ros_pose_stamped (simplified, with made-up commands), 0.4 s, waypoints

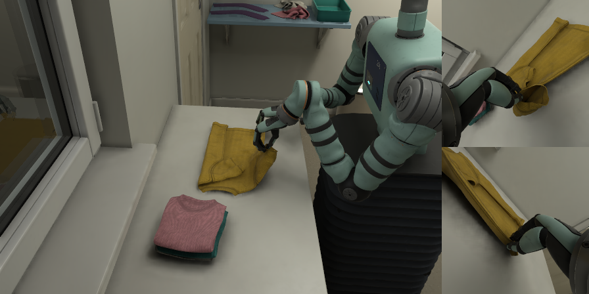R 396 -126 823, 33 0 -94, 94 0 33, 0, tips 12 32 105, 16 42 105, 3 39 106. L 388 92 904, -5 0 -100, -100 0 5, 0, tips 13 -37 102, 18 -48 104, 3 -46 103. Base. Camera 450 1002 1542, 6 -81 -58, -100 -8 1
right_pose: {position: {x: 0.3956, y: -0.1255, z: 0.8227}, orientation: {x: 0.696, y: 0.698, z: 0.117, w: 0.119}}
right_gripper: {position: 0.0000}
right_thumb: {thumb_x: 0.0123, thumb_y: 0.0319, thumb_z: 0.1051}
right_index: {index_x: 0.0165, index_y: 0.0423, index_z: 0.1053}
right_middle: {middle_x: 0.0029, middle_y: 0.0387, middle_z: 0.1056}
left_pose: {position: {x: 0.3881, y: 0.0918, z: 0.9036}, orientation: {x: 0.707, y: -0.707, z: -0.020, w: 0.018}}
left_gripper: {position: 0.0000}
left_thumb: {thumb_x: 0.0131, thumb_y: -0.0365, thumb_z: 0.1023}
left_index: {index_x: 0.0175, index_y: -0.0475, index_z: 0.1043}
left_middle: {middle_x: 0.0035, middle_y: -0.0461, middle_z: 0.1035}
base: {forward: 0.0000, left: 0.0000, turn_left: 0.000}

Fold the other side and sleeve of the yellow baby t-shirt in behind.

right_pose: {position: {x: 0.3983, y: -0.1254, z: 0.8289}, orientation: {x: 0.700, y: 0.703, z: 0.086, w: 0.089}}
right_thumb: {thumb_x: 0.0148, thumb_y: 0.0517, thumb_z: 0.0973}
right_index: {index_x: 0.0164, index_y: 0.0298, index_z: 0.0997}
right_middle: {middle_x: 0.0037, middle_y: 0.0317, middle_z: 0.1019}
left_pose: {position: {x: 0.3990, y: 0.0913, z: 0.9073}, orientation: {x: 0.707, y: -0.707, z: -0.017, w: 0.015}}
left_thumb: {thumb_x: 0.0145, thumb_y: -0.0455, thumb_z: 0.0987}
left_index: {index_x: 0.0170, index_y: -0.0392, index_z: 0.1011}
left_middle: {middle_x: 0.0036, middle_y: -0.0452, middle_z: 0.1033}
base: {forward: -0.0001, left: 0.0002, turn_left: 0.000}
